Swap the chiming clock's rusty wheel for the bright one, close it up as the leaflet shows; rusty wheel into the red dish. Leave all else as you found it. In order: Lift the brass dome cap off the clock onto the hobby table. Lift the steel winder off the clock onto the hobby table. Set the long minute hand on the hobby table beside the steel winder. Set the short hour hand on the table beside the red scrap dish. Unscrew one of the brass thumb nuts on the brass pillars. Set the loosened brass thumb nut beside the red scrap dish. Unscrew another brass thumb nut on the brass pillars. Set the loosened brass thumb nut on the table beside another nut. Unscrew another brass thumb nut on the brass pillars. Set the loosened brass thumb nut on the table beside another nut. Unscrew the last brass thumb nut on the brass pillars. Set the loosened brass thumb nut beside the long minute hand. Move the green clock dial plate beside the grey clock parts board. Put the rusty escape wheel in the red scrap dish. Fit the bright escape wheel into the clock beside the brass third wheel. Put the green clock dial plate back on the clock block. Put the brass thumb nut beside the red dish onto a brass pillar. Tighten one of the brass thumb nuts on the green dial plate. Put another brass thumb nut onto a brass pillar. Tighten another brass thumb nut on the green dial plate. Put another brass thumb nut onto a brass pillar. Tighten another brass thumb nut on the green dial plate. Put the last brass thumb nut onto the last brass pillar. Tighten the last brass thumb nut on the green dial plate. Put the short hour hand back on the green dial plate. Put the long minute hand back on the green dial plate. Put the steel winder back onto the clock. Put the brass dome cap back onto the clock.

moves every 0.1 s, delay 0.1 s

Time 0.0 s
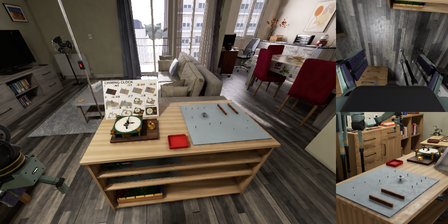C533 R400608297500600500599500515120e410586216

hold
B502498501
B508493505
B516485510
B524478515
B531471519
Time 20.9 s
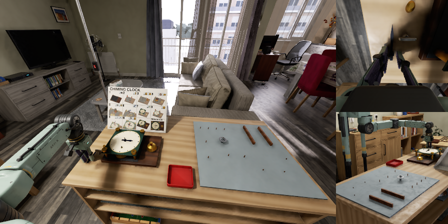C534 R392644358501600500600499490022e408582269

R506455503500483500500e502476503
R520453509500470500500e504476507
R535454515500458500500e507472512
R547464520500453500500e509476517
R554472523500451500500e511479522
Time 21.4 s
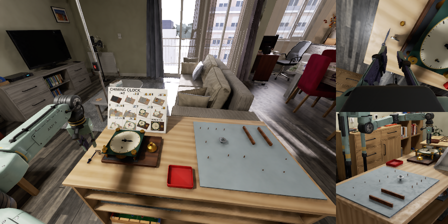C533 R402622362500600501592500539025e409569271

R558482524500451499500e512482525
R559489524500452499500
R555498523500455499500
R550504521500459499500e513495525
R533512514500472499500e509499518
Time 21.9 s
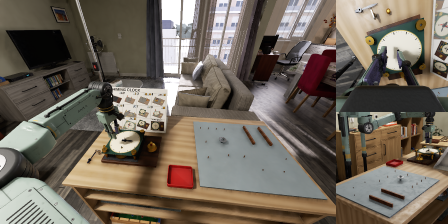C533 R431615374500600500532500595025e416561283

R517516507500483500500
R505512502
R501505500
hold
hold
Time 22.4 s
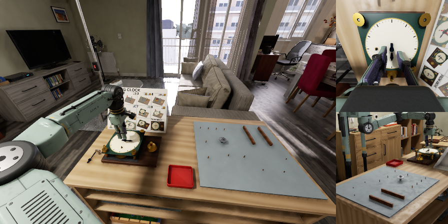C534 R438620377499600500511500599025e418562288

R500509500500500499500
R500518500
R500522500
R500519500
R500511500
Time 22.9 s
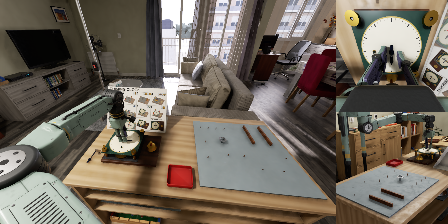C534 R438627377500600500511500599025e417565288

hold
R500501500
R500500500500500500482
hold
hold
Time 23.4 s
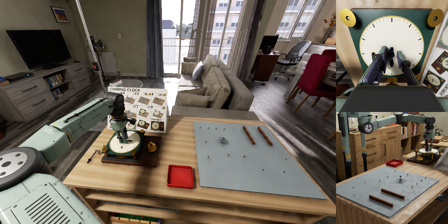C534 R438629377500600500511500599023e417567289

hold
hold
hold
R500500500500500500495
hold
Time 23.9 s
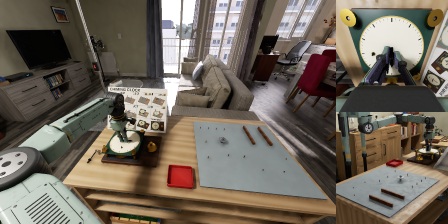C534 R438629377500600500511500599011e417567289

hold
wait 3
R500490500e501492498
R501480499e502487498
R507471493e501484494
R515470486e500483491
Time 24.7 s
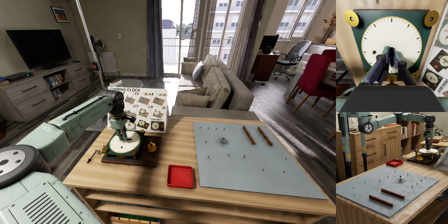C534 R438625377500600500511500599011e417564288

R529478471e496484482
R539491461e493488477
R544502456e492492476
R545506455e494494480
R545511455e495497484
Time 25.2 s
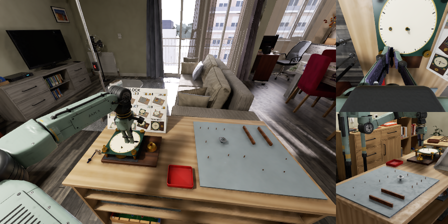C534 R453617361500600501511499599011e415557279

R546515455e496498487
R543520457e497501492
R540527460e498504498
R529539471e497512504
R516547485e497520509
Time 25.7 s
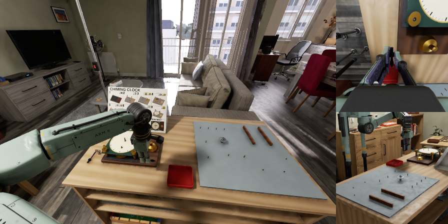C533 R475626339500600501511499599011e413556273

R506543494e497519507
R502533498
R500521500
R500515500501500500514
R500508500500500500512
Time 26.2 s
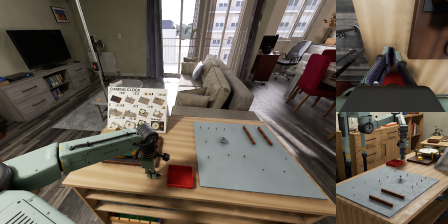C533 R479644335500600500511500599011e412564277

hold
hold
hold
hold
R500490500
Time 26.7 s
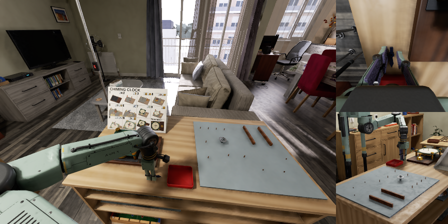C533 R479647335500600500511500599023e412565278

R500480500500501500500
R499472500500508500500
R499473501500517500519
R497477503500532500500e500494496
R495484504500545500500e499500497
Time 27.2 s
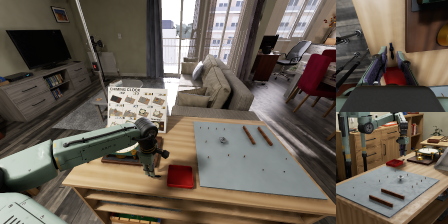C533 R479635335501600500528500596027e412561275

R493487506500552500500e498507499
R492489506500553500500e497508498
R492489507500552500500
R491490507500553500500
R491490508500554500500e499510502
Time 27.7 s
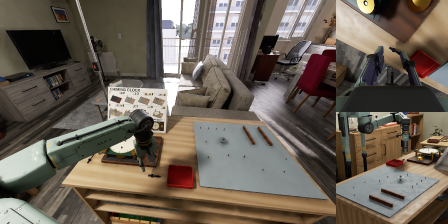C533 R475629338501600500593499536042e411564274

R490491508500554500500e499507501
R491491508500554501500e498507501
R490491508500553501500e499509503
R490491508500554500500e499509502
R490492508500553500500e500508503
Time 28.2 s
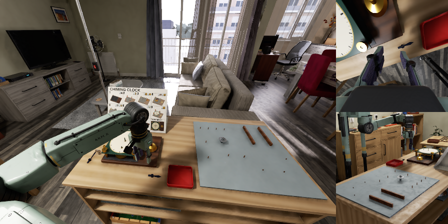C534 R470624342500600499583499444042e410569275

R490492508500554500500e500507503
R490492508500554500500e500507503
R490493508501553500500e500507502
R490493509501554500500e500502501
R489493509500554501500e501490500
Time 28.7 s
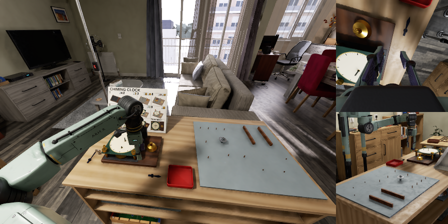C534 R465620347500600500502500400042e410573276

R489493509500554501500e501490500
R489494509500553500500e501501503
R489495509500552500500e500504502
R488496510501553500500e501492499
R488497509501553500500e501492499
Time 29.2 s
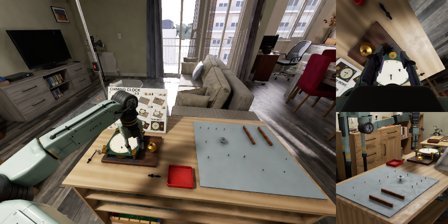C534 R459617351500600500420499440042e411572277

R489500508501550500500e500500500
R492505507500543500500e499510502
R495509504500531500500e499509501
R498510502500518500500e499508500
R500507500
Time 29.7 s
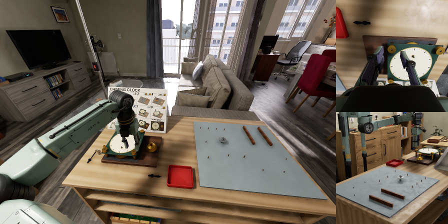C534 R455619355500600500401500511042e411573277

R500503500
R500500500
hold
R500501500500502500500
R500508500500509500500
R501515500500515500500
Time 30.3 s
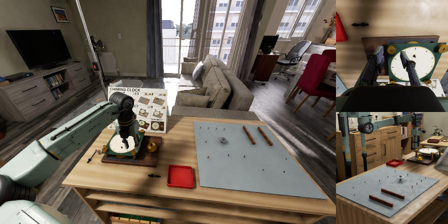C533 R455620355500600500401500515042e411574277

R501520501500514500500
R501520500500508500476
R500513500
R500505500
hold
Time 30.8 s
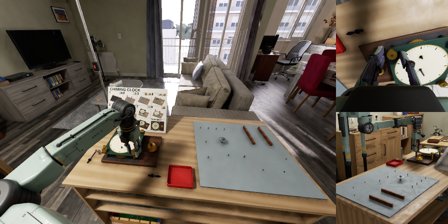C534 R455628355500600500405500532038e410579277

hold
hold
hold
hold
R500500500500500500490
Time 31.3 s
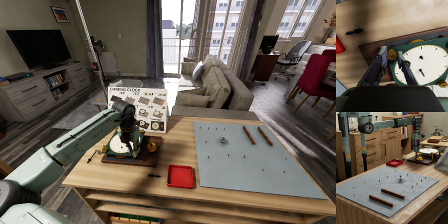C533 R455628355500600500405500531024e410580277

hold
hold
hold
hold
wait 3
R500500500500476500500e500494499
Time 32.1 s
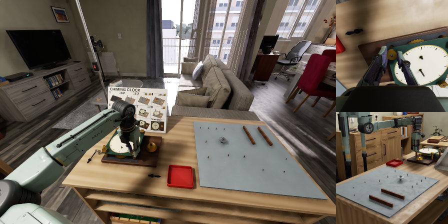C533 R455628355500600500405500531024e410580277

R500500500500452500500
R500500500500440500500e500493499
R500500500500440500500
R500500500500438500500e500494499
R501500500500439500500
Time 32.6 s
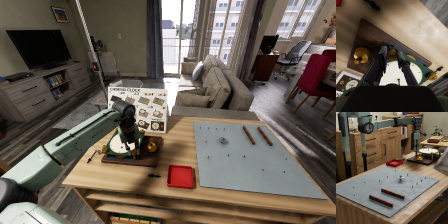C533 R455628355500600500410500457024e410577277

R501500500500440500500e501491500
R501500500500439500500
R501500500499438500500e501490500
R501500500499439500500
R501500500500440500500
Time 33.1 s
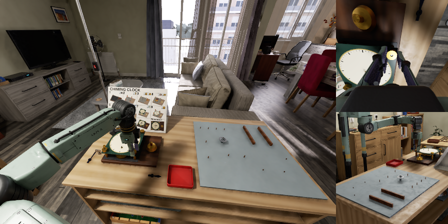C533 R455628355500600500508500400024e411573277

R501500500500440500500e501492500
R501500500500440500500
R501500501500440500500e501490499
R501500501500439500500e502489500
R500500501500440499500
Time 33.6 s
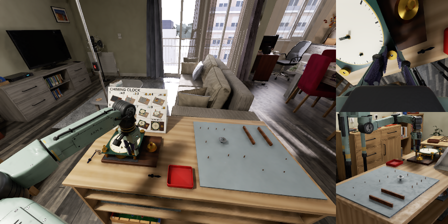C533 R455628355500600500592500461024e411569276

R500500501500439499500e502489499
R500500501500439500500
R500500501500439500500e502488499
R500500501500440500500
R500500501500439500500e503486499
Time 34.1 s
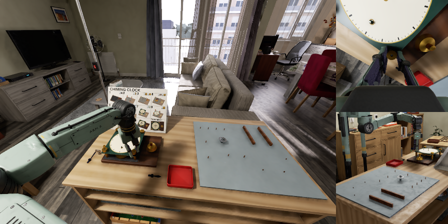C533 R455628355500600500577500564024e412564276

R500500501500440500500
R499500501500439500500e504484498
R499500500500439500500
R499500500500439500500e505484499
R499499500500443500515
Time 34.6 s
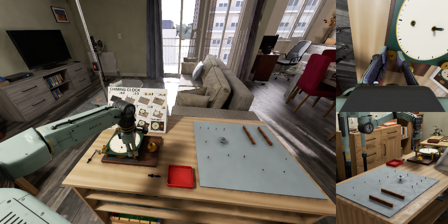C533 R455628355500600500478500598024e414556275

R500500500500464500509
R500500500500489500500
R500500500500521500500e499504501
R500500500500546500500
R500500500500559500500e495514500
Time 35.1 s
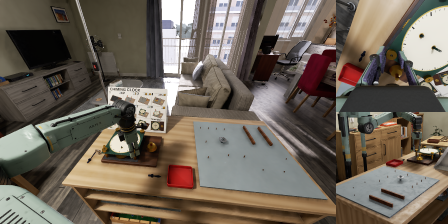C533 R455628355500600500450500586033e415553275

R500500500500562500500
R501500500500560500500e496514501
R501500500500561500500
R500500500500561500500e497511500
R500500500500561500500
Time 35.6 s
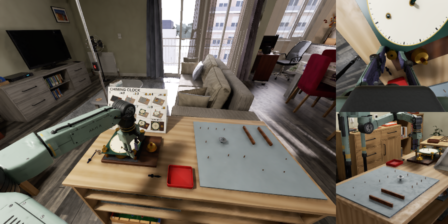C533 R455628355501600500561500579033e412561276

R500500500500561500500e498511501
R501501500500561500500
R500500499500560500500e499509502
R500500499500562500500
R500500499500560500500e499508501
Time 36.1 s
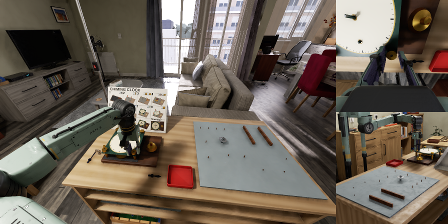C534 R455628355501600500598499481033e411567276

R501501500500560500500
R500500500500560500500e499507501
R499500500500562500500
R499500500501562500500e499508500
R500500500501561500500
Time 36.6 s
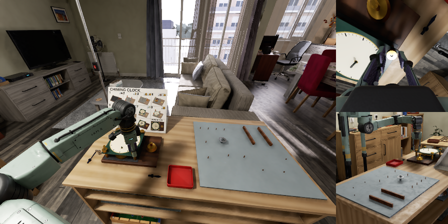C533 R455628355500600499529499404033e411572277

R500500500500562500500e500505501
R500500500500561500500
R499500500500560501500e500504501
R499500500500561500500
R500500501500560500500e500505501
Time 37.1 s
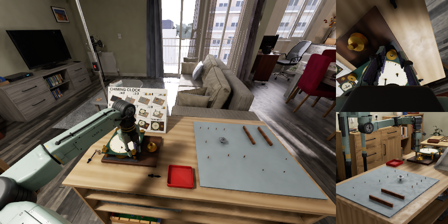C534 R455628355499600500428499431033e410576277

R500501501500560500500
R500500500501561500500e500503500
R500500500500556500500
R500500500500537500500
hold
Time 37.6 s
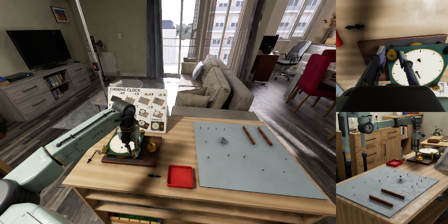C533 R455628355500600500404499526033e410579277

hold
R500500500500500500500
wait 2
R500500500500499500485
R500500500500495500500
R500501500500475500500e500495499
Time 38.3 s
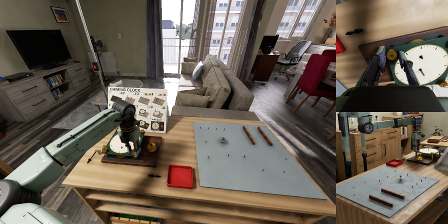C533 R455628355500600500405500531032e410580278

R500501500500453500500
R500500499500442500500e500494499
R500500499500440499500
R500500499500440499500e500495499
R501500499500440500490
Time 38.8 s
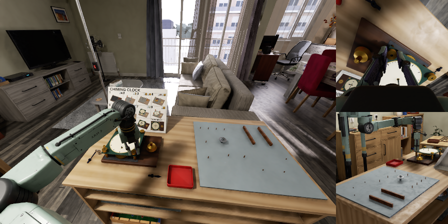C534 R455628355500600500410500456024e410577277

R501500500500438500500e501491500
R501500500500439500500
R501500500500439500500e501491500
R501500500500438499500
R501500500500440499500e501492500
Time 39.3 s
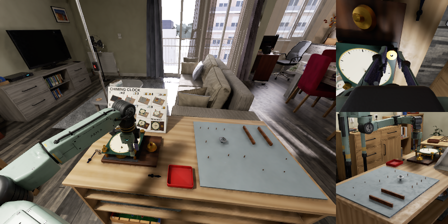C533 R455628355499600500508500400024e410574276

R501500501500439500500
R501500501500439500500e502489501
R501500501500439500500
R500500501500440500500e501491499
R500500501500440500500
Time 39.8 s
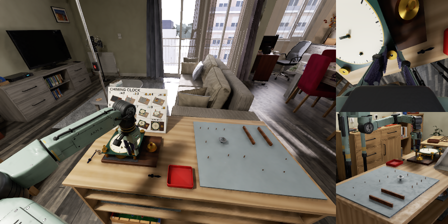C533 R455628355500600500593500462024e411569276

R500500501500440500500e502489500
R500500501500439500500
R499500501500439500500e502487498
R499500501500440500500
R499500501500438500500e503485498
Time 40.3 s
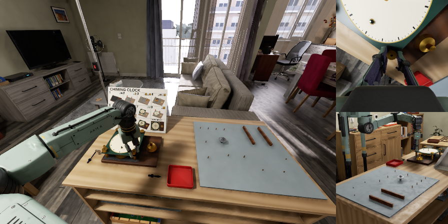C533 R456628355500600500577500564024e412564276

R499500501500439500500
R499500501500439500500
R499500500500438500500e504485498
R499500500500438500500
R499500500500444501514
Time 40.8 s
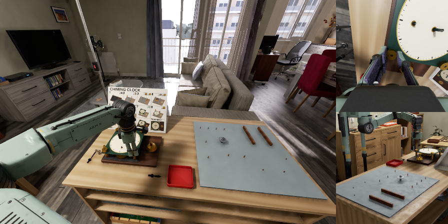C533 R455628355501600500477500597024e413557276

R499500500500464501509e503489499
R500500500500489500500
R500499500500521500500
R500500500500546500500e496512500
R500500500500558500500
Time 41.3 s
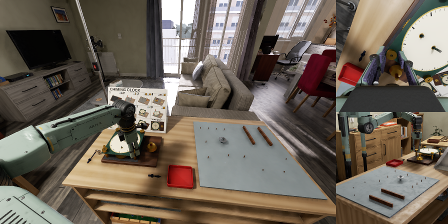C533 R455628355500600500457500590033e414555275

R501500500500561500500e496514501
R500500500500561500500
R500500500500560500500e497512501
R500501499500562500500
R501500500500562500500e498511502
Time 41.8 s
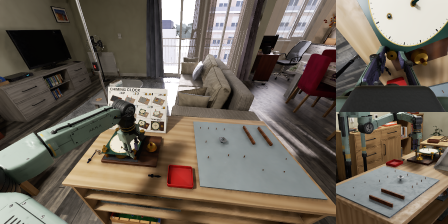C534 R455628355500600500560500580033e412562276

R500500500500560500500
R500500500500560500500e499509502
R500501499500560500500
R500500500500562501500e499508501
R500500500500561500500
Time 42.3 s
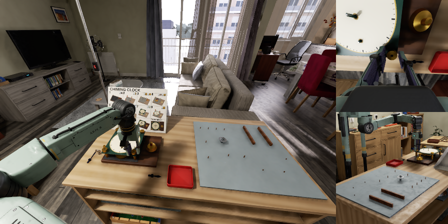C533 R455628355500600500599500483033e411568276

R500500500500561500500e499508501
R500500500500560500500
R500500500500561500500e499506500
R500501500500560500500
R499500500500560500500e499507500
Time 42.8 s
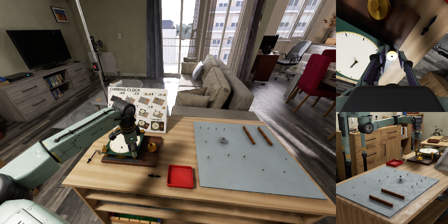C534 R455628355500600500530500405033e411573277

R500500500500560500500
R500500500500560500500e500505501
R500500500500560500500
R500500500501561500500e500504500
R500500500501561500500
